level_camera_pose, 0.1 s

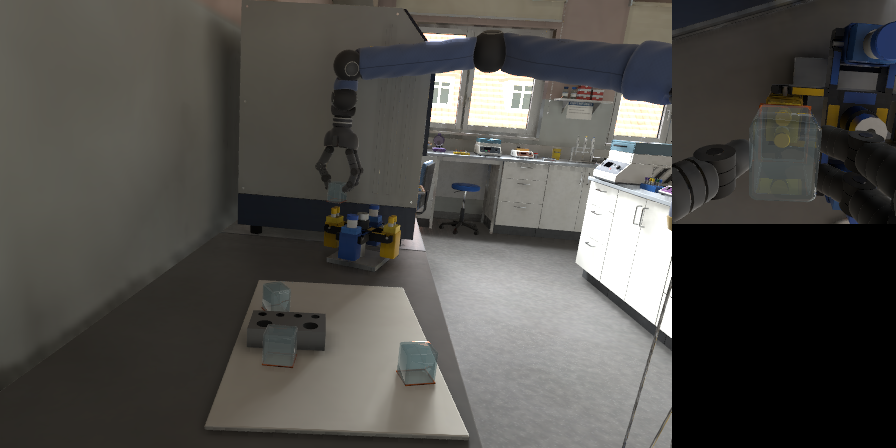R 21 228 1475, 0 100 0, 91 1 -41, 40, tips 0 -32 176, 15 31 178, -15 31 178. Base. Camera 463, 2 24 97, 100 -7 0
R505557619500600500591501459040t500500500i500500500m500500500 B500500500

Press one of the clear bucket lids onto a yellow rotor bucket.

R505559618499600500591501458026t500524491i500480494m500481494
